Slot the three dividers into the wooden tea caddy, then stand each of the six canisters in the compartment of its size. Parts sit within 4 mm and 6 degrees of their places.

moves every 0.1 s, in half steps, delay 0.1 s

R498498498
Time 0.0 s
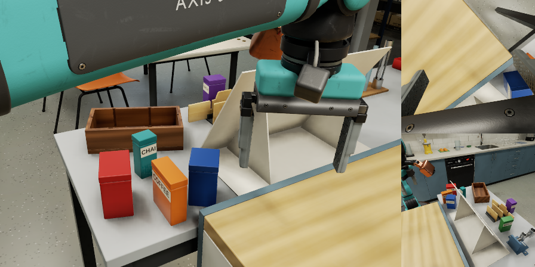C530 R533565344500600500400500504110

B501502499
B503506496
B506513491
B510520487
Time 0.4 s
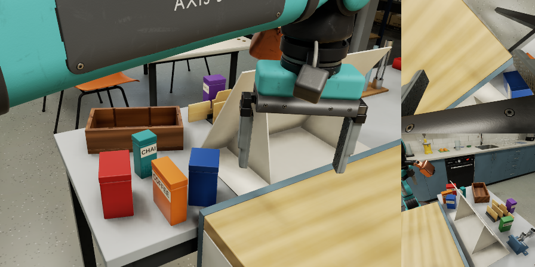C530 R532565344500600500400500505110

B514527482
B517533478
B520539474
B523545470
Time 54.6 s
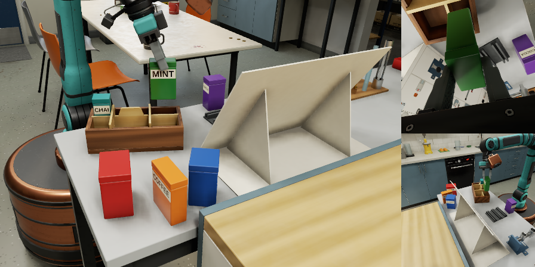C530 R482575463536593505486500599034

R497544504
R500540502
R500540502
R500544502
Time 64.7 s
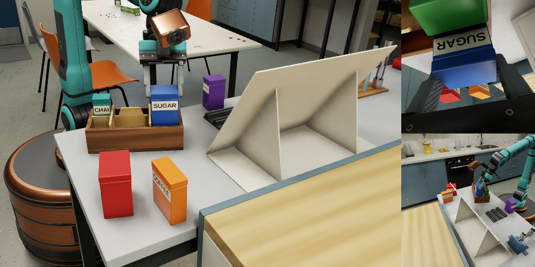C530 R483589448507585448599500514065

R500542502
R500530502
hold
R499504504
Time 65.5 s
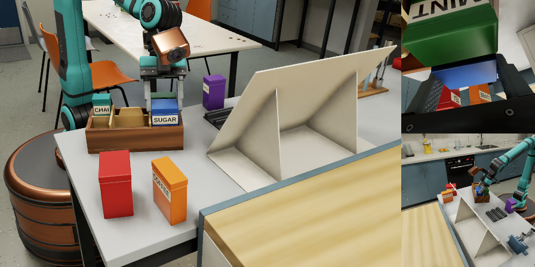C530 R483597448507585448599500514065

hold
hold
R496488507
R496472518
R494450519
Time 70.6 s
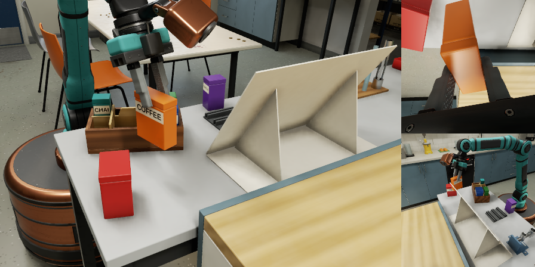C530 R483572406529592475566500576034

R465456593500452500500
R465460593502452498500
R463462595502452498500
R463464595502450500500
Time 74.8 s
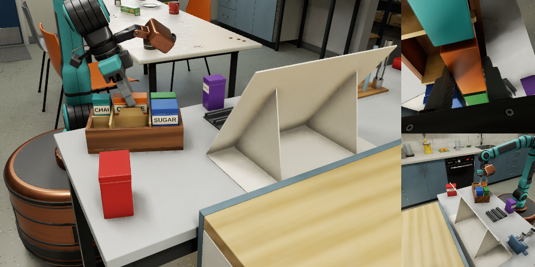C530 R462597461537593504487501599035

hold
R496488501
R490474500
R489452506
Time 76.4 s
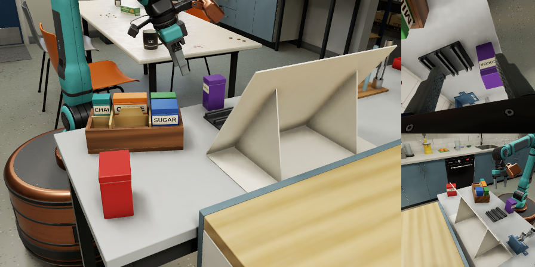C530 R494585490531594511466500594067

R597510576500486500500
R583516565500490500500
R564520549
R540518532
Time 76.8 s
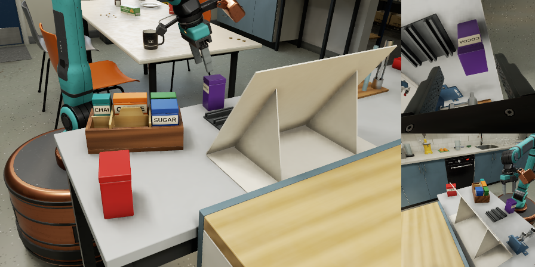C530 R509587502529595513459500591067

R521512516
hold
hold
hold
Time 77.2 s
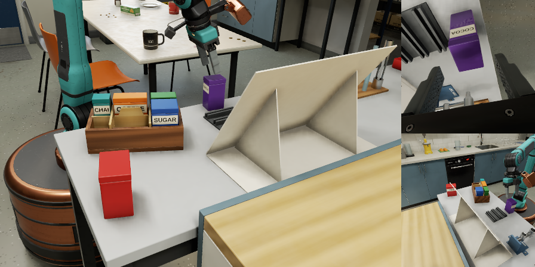C530 R513589504529595514459500591067

R503510505
R507524505
R513542509
R515552509
R515550509
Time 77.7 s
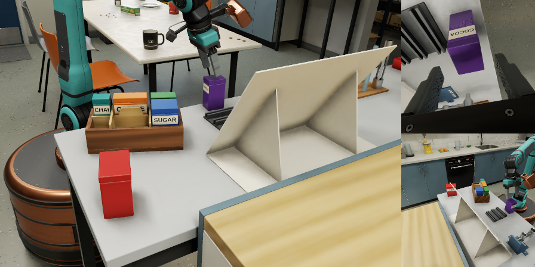C530 R514592505529595514459500591067

R513542509
R507526505
R504512503498500498460
R500502502498500498460
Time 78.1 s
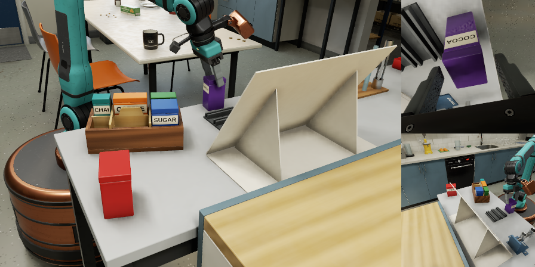C530 R516600506529595514459500591067

R500498502500500500460
R498496502500500500460
R500498502500500500490
R498496502500500500490
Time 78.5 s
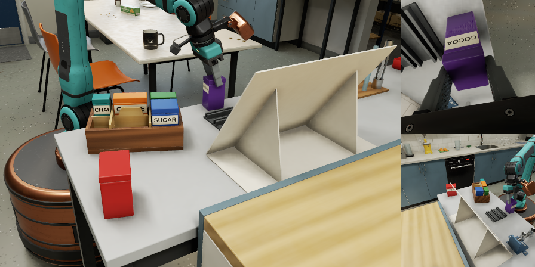C530 R517600506530595513458500591042

R498494502500500500490
R498478502
R498458500
R495426497500502500500
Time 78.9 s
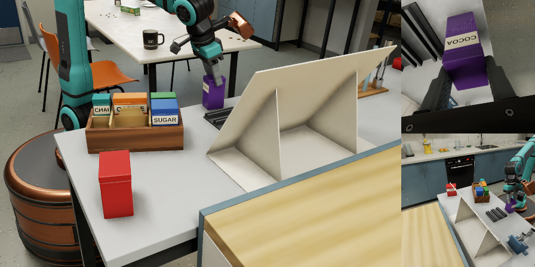C530 R517599506530595514458500591042

R486402487500508500500
R471384472500522500500
R454378454500538500500
R440386441500554500500
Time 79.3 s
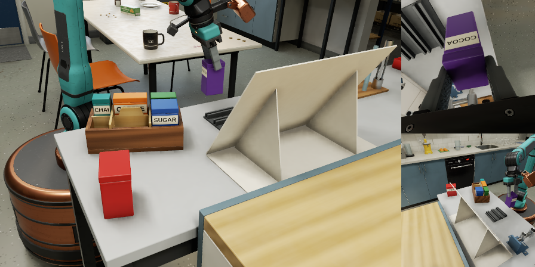C530 R514584503530595512464500593042

R434398434498564500500
R428410429498572500500
R423418428498574500500
R417428424498576500500
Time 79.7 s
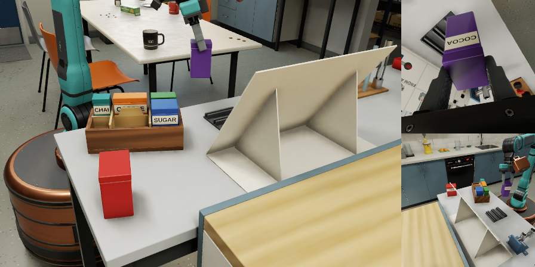C530 R504568493533595501498500600042

R414436422498574500500
R410444421498574500500
R404450420500574500500
R399460421500576502500
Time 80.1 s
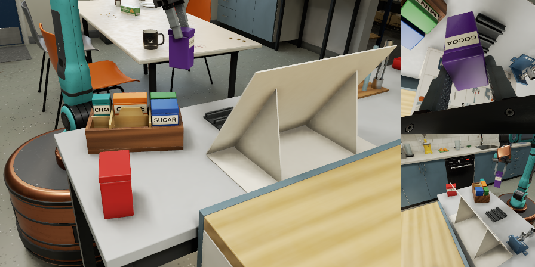C530 R491559480531594488538499592042

R398466419500576502500
R396474420498576502500
R394480420498576502500
R391488421498574502500
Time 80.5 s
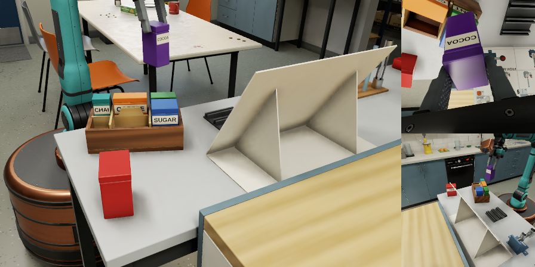C530 R475553467523595477573499569042

R389498421498574502500
R389516421500572502500
R389536423500566502500
R401558432500552502500
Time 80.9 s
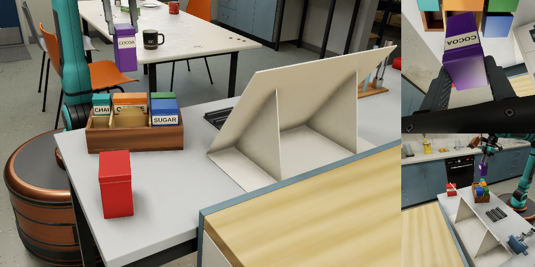C530 R458554454512595470594499535042

R418572443498538502500
R444572462
R468560477
R484540491
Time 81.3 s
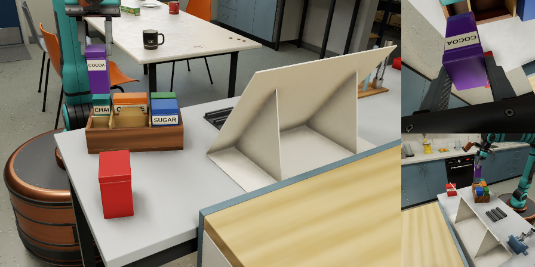C530 R446564445505595468599500514042

R494518499500502500500
R498506502
hold
hold
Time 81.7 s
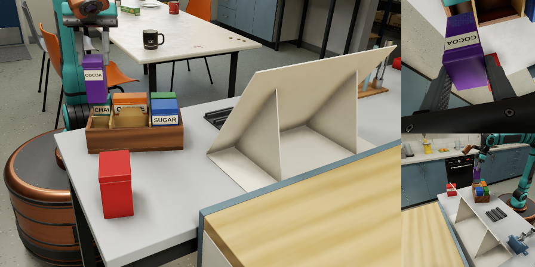C530 R445568444505594468599500513042

hold
R498506502
R498516502
R498534502
R500546502
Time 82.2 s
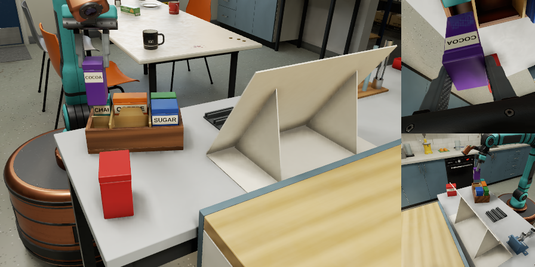C530 R445570443505595468599500513042

R499552504
R499550504
R499546504
R500540502
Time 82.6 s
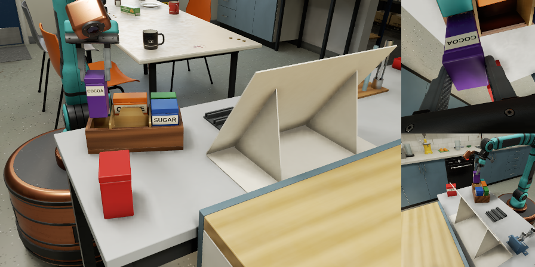C530 R445578443505595468599500513042

R500540502
R500542502
R497546504
R497550504500498500500
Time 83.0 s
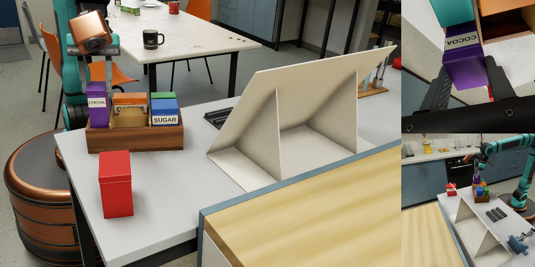C530 R445586443505595468599500513042

R497552504
R500550502
R500542502
R500530502
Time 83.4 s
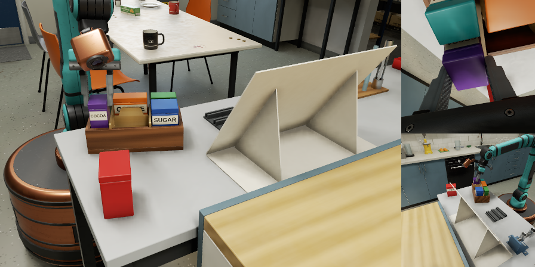C530 R445594443505595468599500514042

R499516504
hold
hold
hold
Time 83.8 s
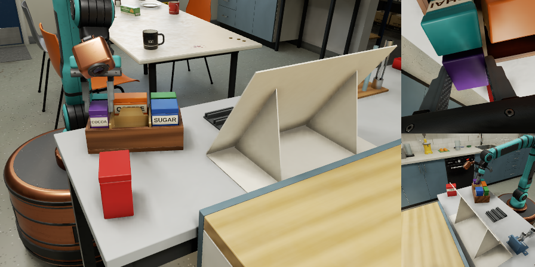C530 R445597443505594467599500514042

R498500502500500500512
hold
hold
R500498502
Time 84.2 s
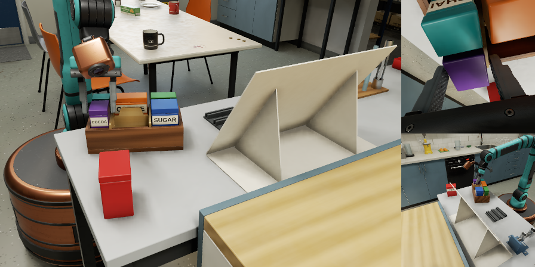C530 R445598443505594467599500514054

R499494504
R498480508
R498464512
R503442507
R508430491
